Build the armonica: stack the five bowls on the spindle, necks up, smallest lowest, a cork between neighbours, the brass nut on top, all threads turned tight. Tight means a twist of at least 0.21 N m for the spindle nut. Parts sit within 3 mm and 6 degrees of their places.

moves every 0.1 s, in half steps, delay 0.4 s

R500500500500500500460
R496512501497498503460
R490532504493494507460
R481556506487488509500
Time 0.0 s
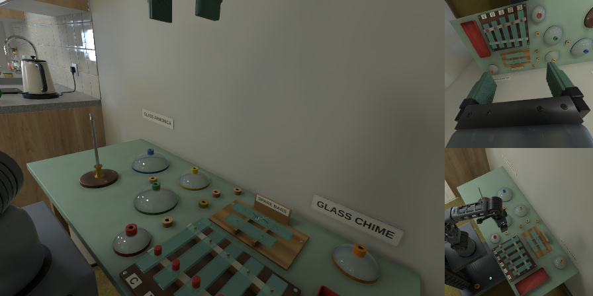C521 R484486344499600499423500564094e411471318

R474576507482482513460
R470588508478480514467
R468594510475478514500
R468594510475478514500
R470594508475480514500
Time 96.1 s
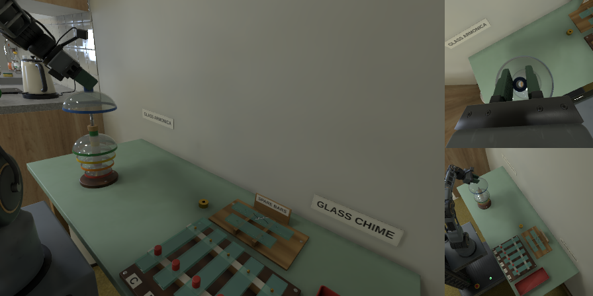C521 R401526431565567537551499414026e402474336

R500560500
R500562500
R500552500
R500538500
R499530499
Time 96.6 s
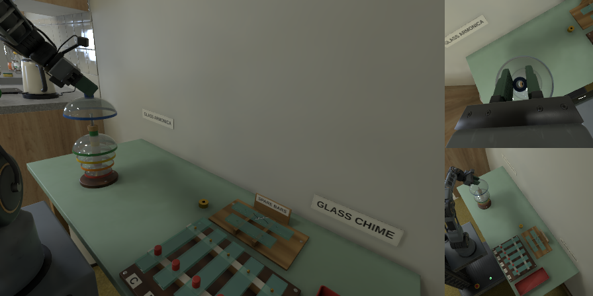C521 R401534431565567537551499414026e402475338

R499530499
R500538500
R501544501
R500538500
R500526500
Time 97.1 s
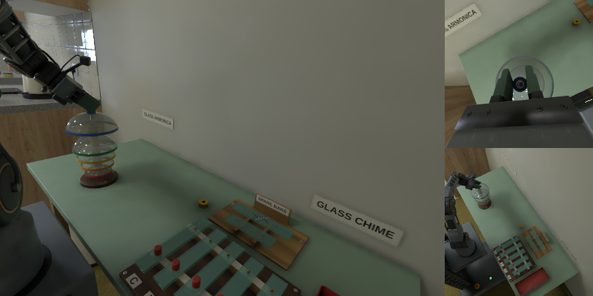C521 R401545431565567537551499414026e400476342

R500510500
hold
hold
R500502500500500500520
hold
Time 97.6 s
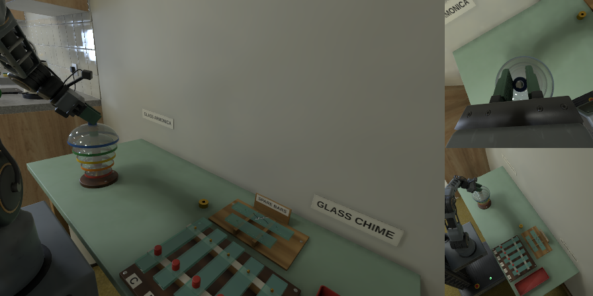C521 R401553431565566537551499414026e399477345

hold
hold
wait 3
R500500500
hold
hold
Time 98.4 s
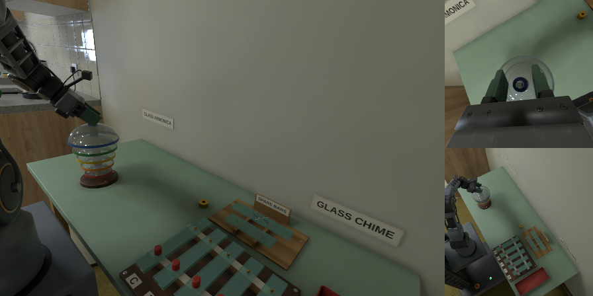C521 R401553431565566537551499414046e398477345

R482494489
R464486478500500500505
R458480468499500501500
R466478463
R499478457495502507500
R535478455494502511500
R562476452491502514500
R575476451491502514500
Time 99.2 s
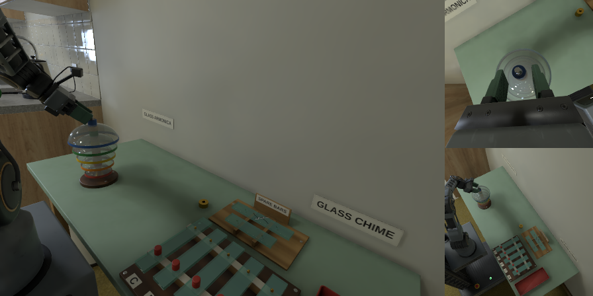C521 R394550426564567537551499414051e398476340

R584486453488502516500
R593500457486502518500
R597518464488504519500
R595534471489504518500
R592546479492502518500
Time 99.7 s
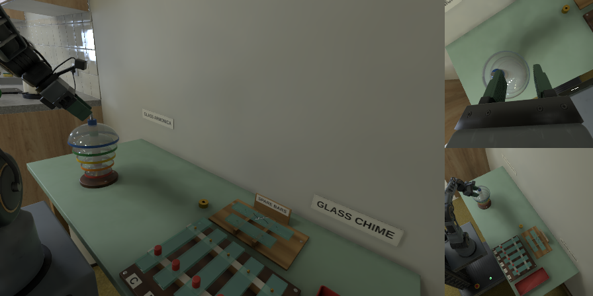C521 R409544412556577530550498413051e408472324

R589554485492502518500
R587558489492502518500
R585562493491502517500
R587564494491502517500
R588564496491502517500
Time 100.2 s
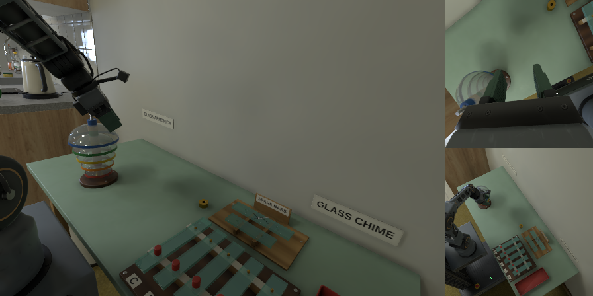C521 R432552405543588522548499412051e411471318

R587564497491504517500
R585564496491502517500
R587564494491502517500
R587564494491502517500
R588564496491502517500
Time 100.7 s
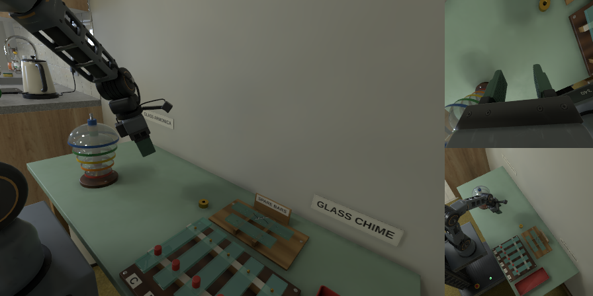C521 R455569403528595514546499411051e417473332

R585564496491502517500
R584562494491502517500
R580558496492502515500
R562546497495502512500
R544532498497502508500
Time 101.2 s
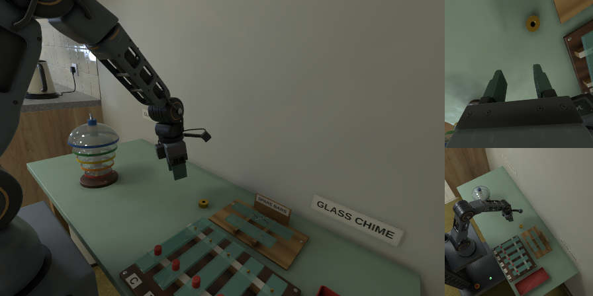C521 R478585401512599505545499411051e435482348

R523516498
hold
hold
hold
R497514500
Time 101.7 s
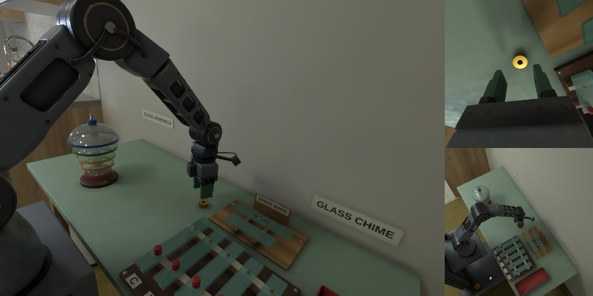C521 R495598400500600500543500410051e448492355

R497528500
R497538500499500501500
R497540500
R499534499
R499526499
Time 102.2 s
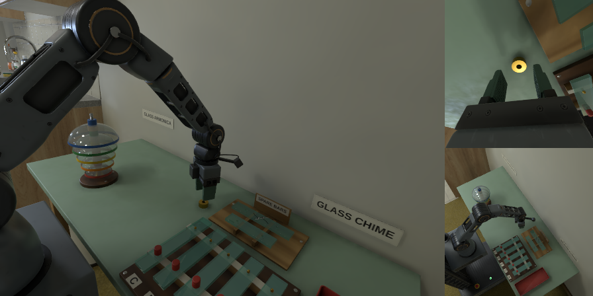C521 R495600399500600500543500410051e449493356

hold
R500504500
R500500500
R500500500500500500460
R500500500500500500460
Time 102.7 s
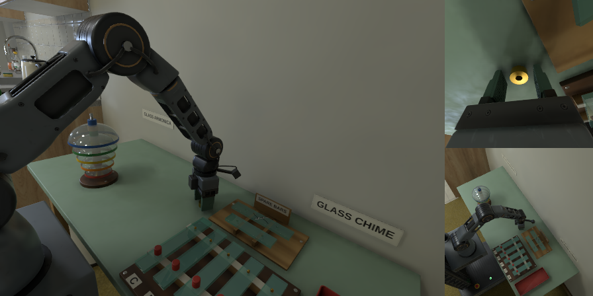C521 R494609399500600499543500410051e452497359

R500500500500500500460
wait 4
R500500500500500500460
R500500500500500500462
hold
hold
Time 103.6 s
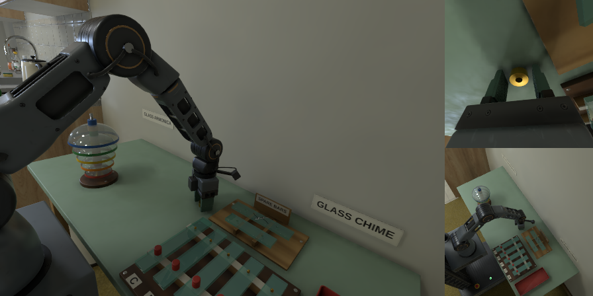C521 R494609399500600499543500410038e452497359

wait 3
R500476500
R496452501500498500500
R477432507500492500500
R455426513500486500500
R434426519500480500500
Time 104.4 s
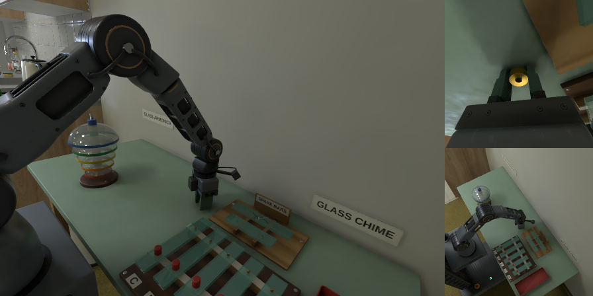C521 R494607399500600499543500410031e451496358

R422430522500476500500
R417434524500474500500
R417434524499474501500
R415434525499474501500
R415434525501474501500
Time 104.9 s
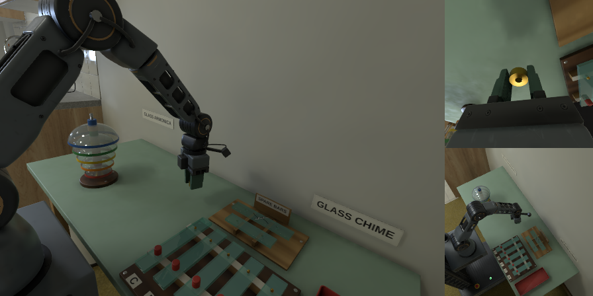C521 R479587404501600500557499418031e438485352

R415434525501476501500
R417434524499476501500
R415434525499474501500
R415434525500474500500
R415434528501474501500
